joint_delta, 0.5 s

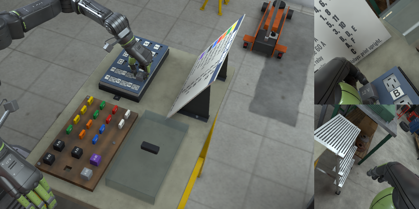R joints 114 36 -73 63 -104 94 -156, 594 -276 283, 0 0 -100, 100 0 0, 96, tips 15 -12 123, 21 106 124, 4 106 125, -13 107 122, -28 104 102. L joints 94 76 -85 98 74 -65 30, 518 420 50, 2 1 -100, -100 -8 -2, 11, tips 14 -29 124, 15 -65 125, 7 -45 63, -10 -43 56, -22 -41 51. Torso joints 245. Camera 1019 -614 1138, -26 63 -73, 89 45 7

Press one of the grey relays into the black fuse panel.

R501499500499500500500500 L501496503494509485494489t505465485i507535484m500501501r500500500l500500501
